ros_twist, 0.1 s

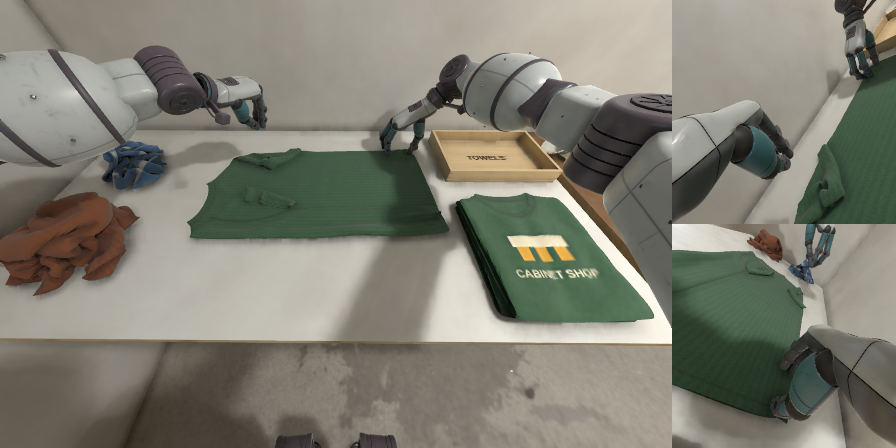R 933 -221 22, 1 3 -100, 3 100 3, 52, tips 21 22 153, 30 94 155, 6 95 155. L 867 223 155, 39 -2 -92, -79 50 -35, 0, tips 19 -52 153, 31 -64 155, 6 -64 154. Base. Head 0 52. Camera 234 0 496, 62 0 -79, 0 -100 0

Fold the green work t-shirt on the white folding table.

right_twist: {linear: {x: 0.000, y: 0.000, z: 0.000}, angular: {x: 0.00, y: 0.00, z: 0.00}}
right_gripper: {position: 0.052}
right_thumb: {thumb_x: 0.000, thumb_y: 0.000, thumb_z: 0.000}
right_index: {index_x: 0.000, index_y: 0.000, index_z: 0.000}
right_middle: {middle_x: 0.000, middle_y: 0.000, middle_z: 0.000}
left_twist: {linear: {x: 0.000, y: 0.000, z: 0.000}, angular: {x: 0.00, y: 0.00, z: 0.00}}
left_gripper: {position: 0.000}
left_thumb: {thumb_x: 0.000, thumb_y: 0.000, thumb_z: 0.000}
left_index: {index_x: 0.000, index_y: 0.000, index_z: 0.000}
left_middle: {middle_x: 0.000, middle_y: 0.000, middle_z: 0.000}
cmd_vel: {linear: {x: 0.000, y: 0.000}, angular: {z: 0.00}}
head: {pan: 0.00, tilt: 0.00}
